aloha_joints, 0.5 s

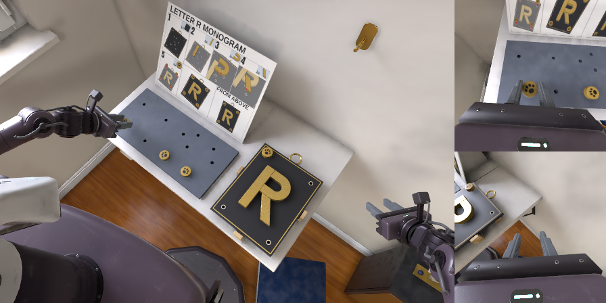R joints 79 93 -104 97 -28 19 -117, 490 -439 104, 54 39 -75, 59 -81 0, 40. L joints -39 69 14 114 -30 -15 -112, 458 372 56, 62 -18 -77, -28 -96 0, 32. Torso joints 743. Base. Camera 125 -172 906, 39 20 -90, 41 -91 -2
[-0.686, 1.200, 0.247, 1.983, -0.518, -0.268, -1.955, 0.29, 1.370, 1.620, -1.822, 1.689, -0.483, 0.335, -2.042, 0.36, 0.743, 0.000, 0.000, 0.000]

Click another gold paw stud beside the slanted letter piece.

[-0.638, 1.175, 0.099, 2.179, -0.481, -0.418, -1.987, 0.00, 1.367, 1.618, -1.826, 1.687, -0.476, 0.335, -2.042, 0.36, 0.744, 0.000, 0.000, 0.000]
